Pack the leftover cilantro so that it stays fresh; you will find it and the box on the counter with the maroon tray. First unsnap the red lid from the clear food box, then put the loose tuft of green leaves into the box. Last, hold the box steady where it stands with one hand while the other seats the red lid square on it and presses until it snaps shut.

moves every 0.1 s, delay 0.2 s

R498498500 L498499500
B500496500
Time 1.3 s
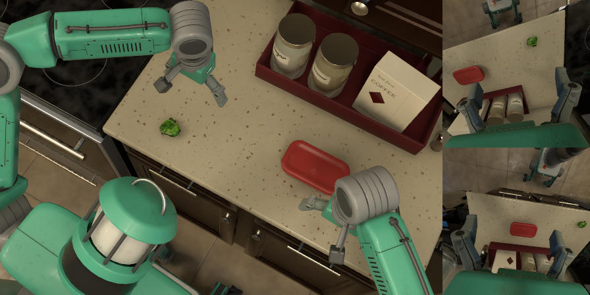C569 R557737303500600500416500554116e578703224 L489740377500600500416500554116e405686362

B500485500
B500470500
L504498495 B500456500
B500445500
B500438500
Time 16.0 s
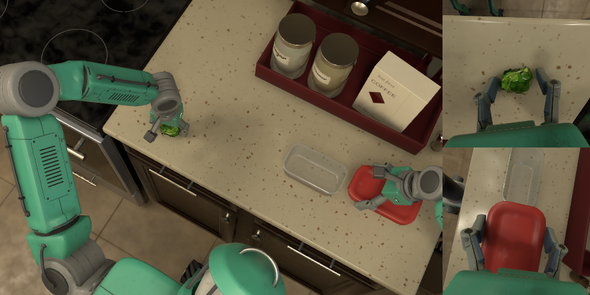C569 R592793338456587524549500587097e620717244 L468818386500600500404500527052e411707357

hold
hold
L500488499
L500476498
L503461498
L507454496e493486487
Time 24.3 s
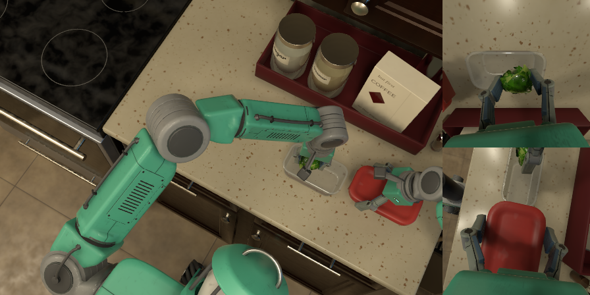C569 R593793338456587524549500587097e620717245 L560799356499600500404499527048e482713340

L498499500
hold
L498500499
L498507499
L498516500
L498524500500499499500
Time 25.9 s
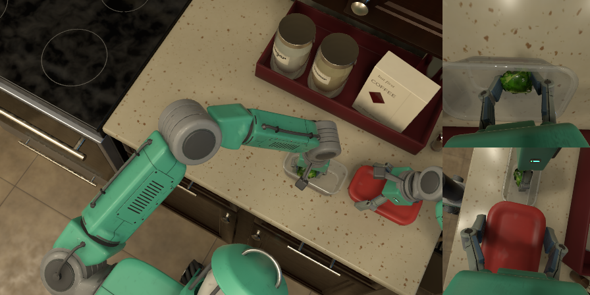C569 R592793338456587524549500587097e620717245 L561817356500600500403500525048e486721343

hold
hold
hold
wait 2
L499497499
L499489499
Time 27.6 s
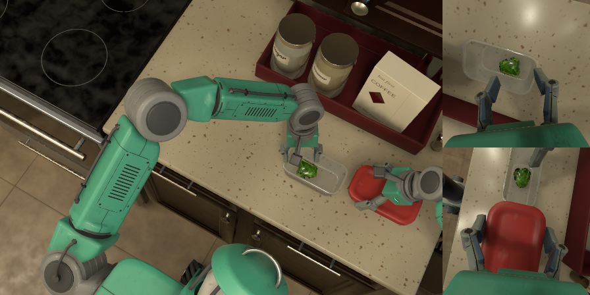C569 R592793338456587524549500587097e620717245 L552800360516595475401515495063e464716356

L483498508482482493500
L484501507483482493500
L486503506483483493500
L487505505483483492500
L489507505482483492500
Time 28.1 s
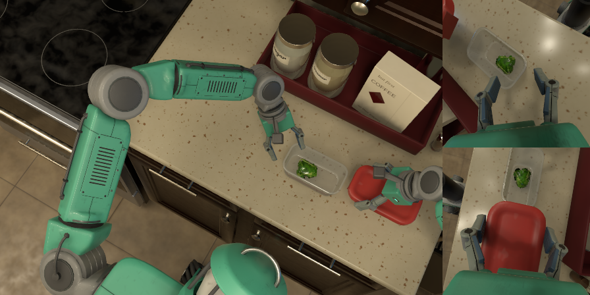C569 R592793338456587524549500587097e620717244 L544800365539581456411521460063e445723366

L491509504482483492500
L493511504483483493500
L494513502483483493500e475538512
L496514501483483493500
L497515501484484493500
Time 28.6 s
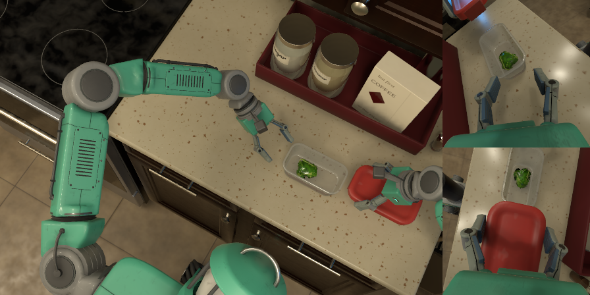C569 R592793338456587524549500587097e620717244 L539805367563559450431514429063e430738373

L498513501487486494500
L499510500490490495500
L499506499494493497500
L499502499497497498500
hold
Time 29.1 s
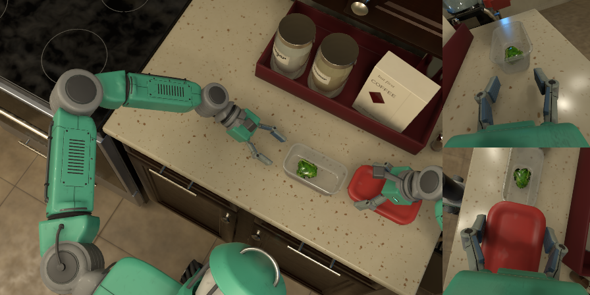C569 R592793338456587524549500587097e620717244 L538812368580540455450501413064e420752375

hold
L500498499
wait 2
L501498498
R500499498
L501498498
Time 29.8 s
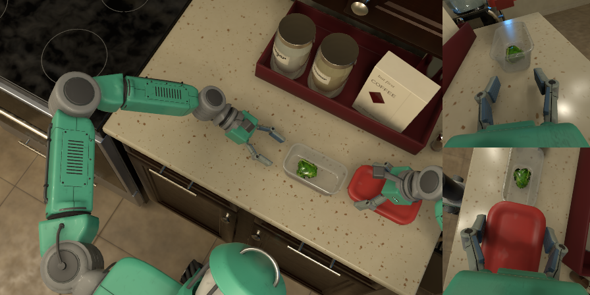C569 R592793338456587524549500587097e620717245 L538812368581539456452500412063e420753375

hold
R500498499
hold
L501499498500500500540
L503501496500500500540
L508503494500500500540
L513505492500500500540
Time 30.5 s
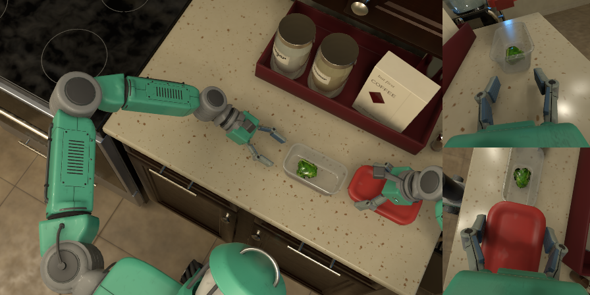C569 R592793338456587524549500587097e620717244 L539813367581539456452500412063e421754375

L517506490500500500540
L521506487500500501530
L522504487
L521502487
L517500489
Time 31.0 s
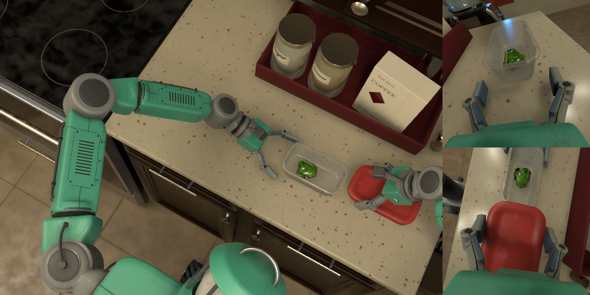C569 R592793338456587524549500587097e620717244 L549816363580539455451500413104e430756375

L512499491
L507498495
hold
hold
hold
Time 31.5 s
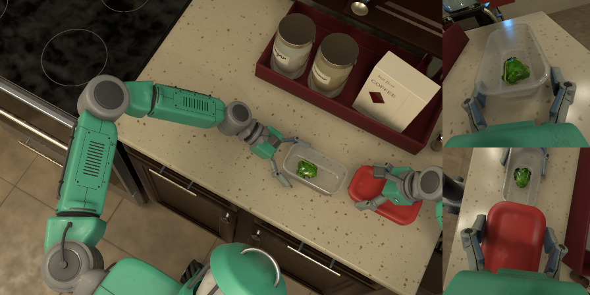C569 R592793338456587524549500587097e620717244 L555817359580539455452499413106e435756375

hold
hold
L498499500
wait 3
R491498503500500499500 L499498499500500500468
R481499508500500498500
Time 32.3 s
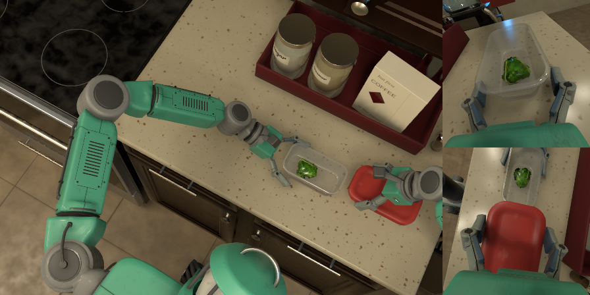C569 R592793338456587524549500587097e620717244 L554817360580539455452500412106e435756375

R471499513500500497500 L499498499
R467498516500500496500
R463498518500500496500e478495526
R462499519501500496500
R462500518500500496500
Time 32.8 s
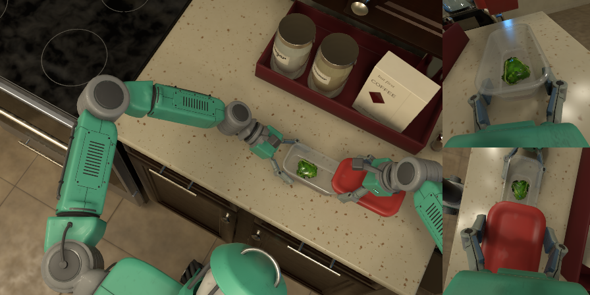C569 R579793345461589524548498587097e611713254 L554817359580539455452499413078e435756375

R462498519500500496500
R462500518500500496500 L499499499500500499496
R463503518501500497500e474503525
R469507515501500498500
R476510512
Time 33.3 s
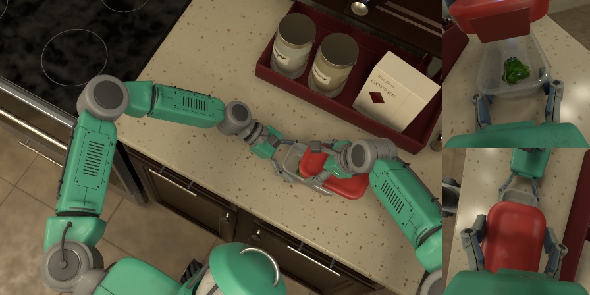C569 R559794355467591524548494588097e596710266 L554817360581539455452500412078e435757375

R484510508
R489507504
R495503501
hold
hold
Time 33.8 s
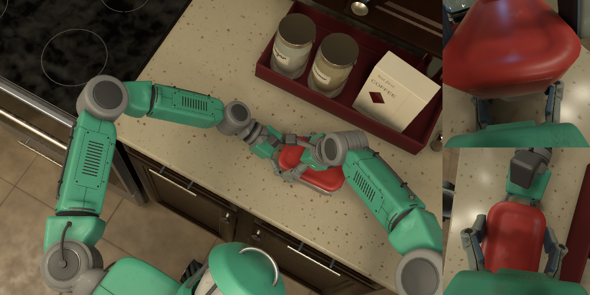C569 R551799360468592524548494588097e590713272 L554817360581539455452499412077e435757375

hold
hold
hold
R501498498
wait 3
R502504498501499500500
R503509498
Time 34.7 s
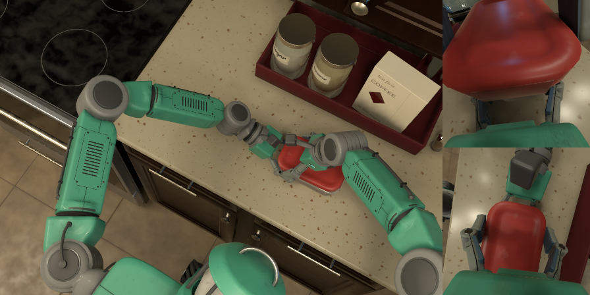C569 R551799360468592524548494588097e591713272 L554817360581539455452499412077e435757375

R502511498501499500500
R502508499
R506505500
R510502501
R509501500500501503500
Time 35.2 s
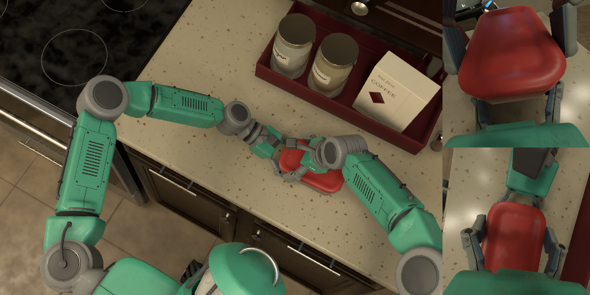C569 R553804360467591525547493588097e592715273 L554817360581539455452499412077e435757375

R507502499500501506500
R506502499500500507500
R505502499500500507500
R503502499501500505500
R501502499502500502500
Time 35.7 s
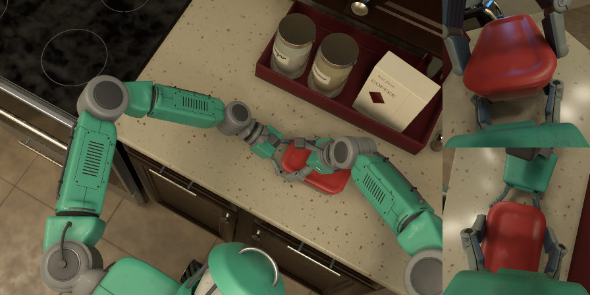C569 R554806360458588524548499588097e598721273 L555817360581539456452500412077e435757375

R500502499
R499502498501500500500
hold
hold
R500501499
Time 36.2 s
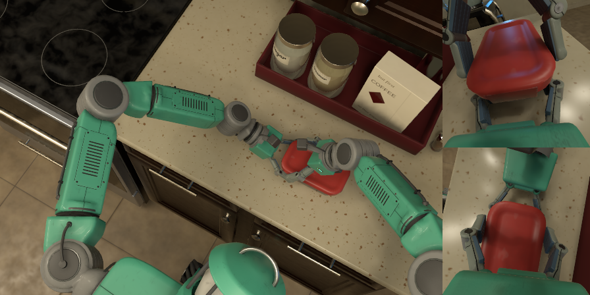C569 R554807360456587525548499588097e599722272 L554817360581539456452500412077e435757375

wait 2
R500504499
R500508499e504511503
R500511499
R500513499
R500515499
hold
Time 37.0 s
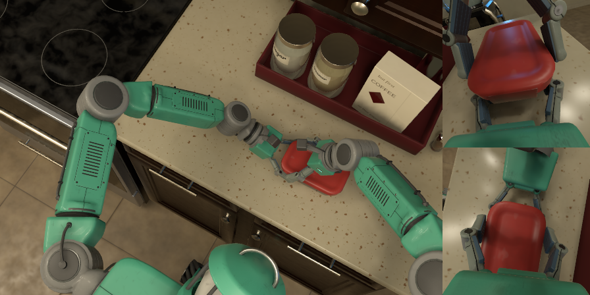C569 R554807360456587525548499588097e600723273 L554817360581539456452500412077e435757375

R500512499
R500508499
R500502499
R500498499 L499500498
L499499498
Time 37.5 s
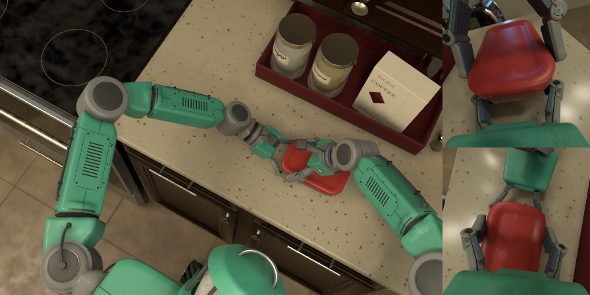C569 R554807360456587525548499588097e600723273 L554817360581539456452500412077e435757375

hold
R500499499
hold
hold
R500499499501500500519 L499499498500500500538
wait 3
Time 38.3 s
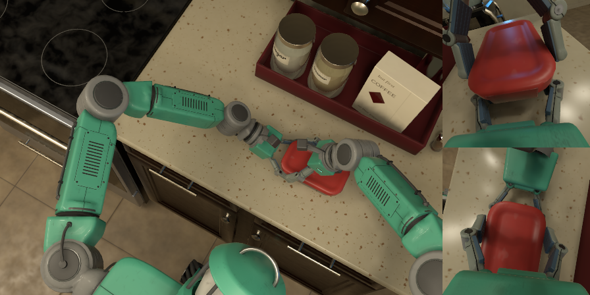C569 R554807360456586525548499588097e600723272 L554817360581539456452500412077e435757375

hold
hold
hold
hold
R502494498 L497498501
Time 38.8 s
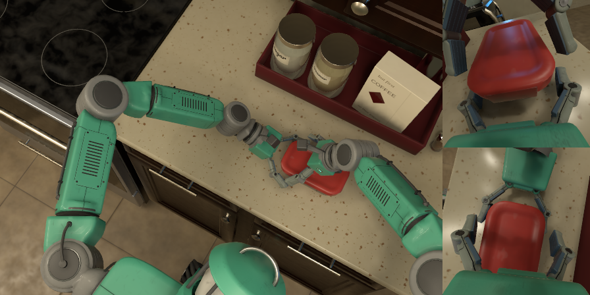C569 R554807360456586525548499588116e600723272 L554817360581539456452500412116e435757375

R504487496 L490497504
R507478494499500500500 L482496509
R510470492 L475495513
R515464490499500499500e507488486 L471490515e476495500
R521463487 L470481515e474490499
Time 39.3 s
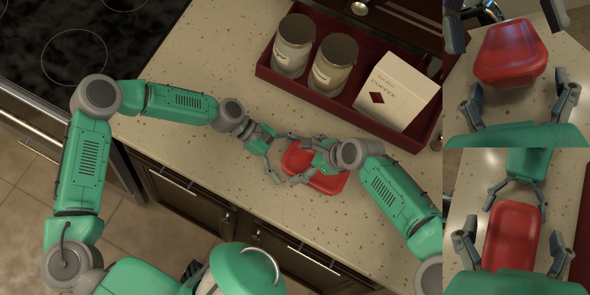C569 R557799358456586525548499588116e601718269 L547816363581539456452500412116e429756375

R524465485 L474473513e478484498
R524469485 L480471510e483481497
R521476487 L486475507e488485497
R516483490 L490481505e492491498
R510488494 L493487503e496495499
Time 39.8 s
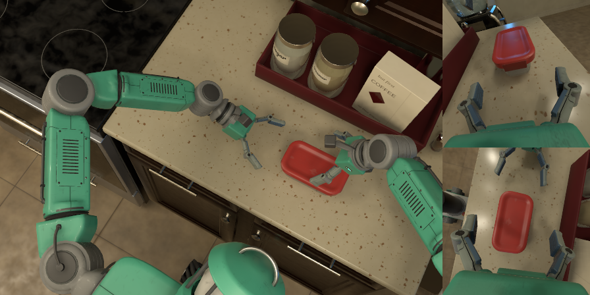C569 R568783352457587524548499588116e607712258 L535805370581539456452500412116e416748374

Le501498500
L499498499
hold
hold
hold
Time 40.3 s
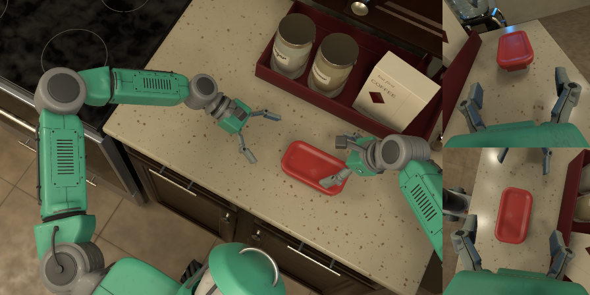C569 R570781351457587524548500588116e608711256 L533802371581539456452500412116e414746374

hold
L501498497
L502498497
hold
hold
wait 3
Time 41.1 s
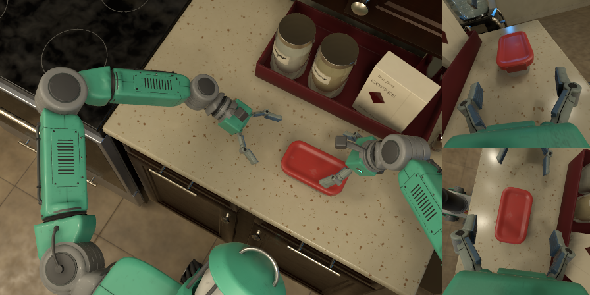C569 R570781351457587524548500588116e608711256 L534802371581539456452500412116e415746374

hold
hold
hold
hold
hold
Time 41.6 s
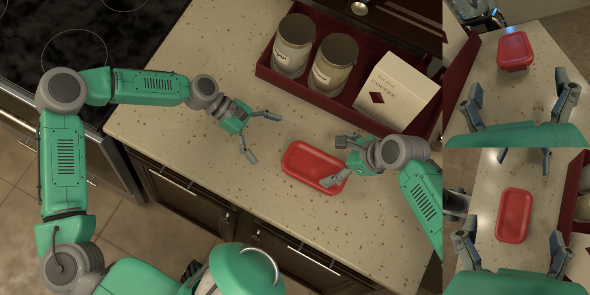C569 R570781351457587524548500588116e608711256 L534802371581539456452500412116e415746374

done
